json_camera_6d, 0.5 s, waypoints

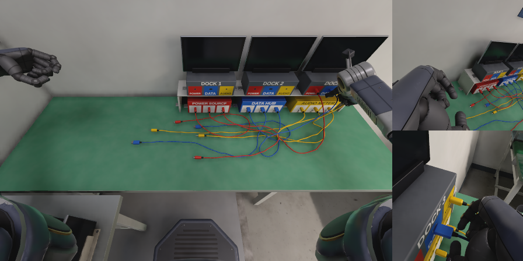R 586 -144 680, 0 14 99, 100 0 0, 9, tips 17 30 106, 18 64 108, 7 44 74, -10 40 65, -22 39 59. L -384 -145 435, 81 46 36, -19 79 -58, 12, tips 18 -28 107, 17 -66 108, 6 -43 74, -10 -40 66, -21 -39 59. Base. Head 0 54. Camera 1407, 0 -59 -81
{"right": {"position": [0.586, -0.144, 0.680], "rotation": [-0.002, -0.990, 0.143, 1.000, -0.002, 0.000], "gripper": 0.009, "thumb": [0.017, 0.030, 0.106], "index": [0.018, 0.064, 0.108], "middle": [0.007, 0.044, 0.074], "ring": [-0.010, 0.040, 0.065], "little": [-0.022, 0.039, 0.059]}, "left": {"position": [-0.384, -0.145, 0.435], "rotation": [0.548, -0.404, -0.732, -0.190, 0.792, -0.580], "gripper": 0.012, "thumb": [0.018, -0.028, 0.107], "index": [0.017, -0.066, 0.108], "middle": [0.006, -0.043, 0.074], "ring": [-0.010, -0.040, 0.066], "little": [-0.021, -0.039, 0.059]}, "base": [0.000, 0.000, 0.000], "head": [0.002, 0.942]}

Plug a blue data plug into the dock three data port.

{"right": {"position": [0.585, -0.144, 0.680], "rotation": [-0.003, -0.990, 0.143, 1.000, -0.003, 0.000], "gripper": 0.002, "thumb": [0.017, 0.035, 0.106], "index": [0.018, 0.057, 0.108], "middle": [0.007, 0.044, 0.074], "ring": [-0.010, 0.040, 0.066], "little": [-0.021, 0.039, 0.059]}, "left": {"position": [-0.384, -0.145, 0.435], "rotation": [0.548, -0.404, -0.732, -0.190, 0.792, -0.580], "gripper": 0.012, "thumb": [0.018, -0.028, 0.107], "index": [0.018, -0.066, 0.108], "middle": [0.006, -0.044, 0.074], "ring": [-0.010, -0.040, 0.066], "little": [-0.021, -0.040, 0.059]}, "base": [0.000, 0.000, 0.000], "head": [-0.001, 0.940]}
